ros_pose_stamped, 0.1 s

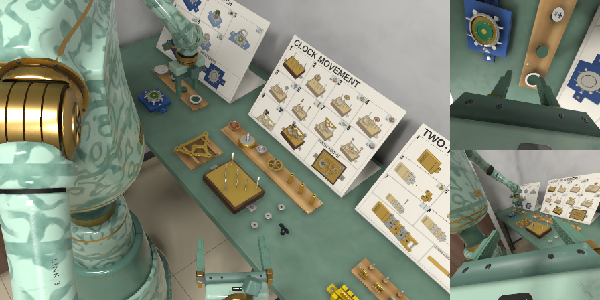R 318 -247 236, 6 100 -7, 100 -6 3, 110. L 275 438 60, 0 0 -100, 85 53 0, 52. Base. Camera 197 -654 978, 14 66 -74, 99 -12 8
right_pose: {position: {x: 0.3181, y: -0.2472, z: 0.2361}, orientation: {x: -0.525, y: -0.510, z: -0.503, w: 0.460}}
right_gripper: {position: 0.1100}
left_pose: {position: {x: 0.2747, y: 0.4379, z: 0.0596}, orientation: {x: -0.484, y: -0.875, z: 0.000, w: 0.002}}
left_gripper: {position: 0.0522}
base: {forward: 0.0000, left: 0.0000, turn_left: 0.000}

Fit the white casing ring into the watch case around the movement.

right_pose: {position: {x: 0.3179, y: -0.2474, z: 0.2362}, orientation: {x: -0.525, y: -0.510, z: -0.503, w: 0.460}}
left_pose: {position: {x: 0.3020, y: 0.4355, z: 0.0532}, orientation: {x: -0.484, y: -0.875, z: -0.003, w: 0.002}}
base: {forward: 0.0002, left: 0.0001, turn_left: 0.000}
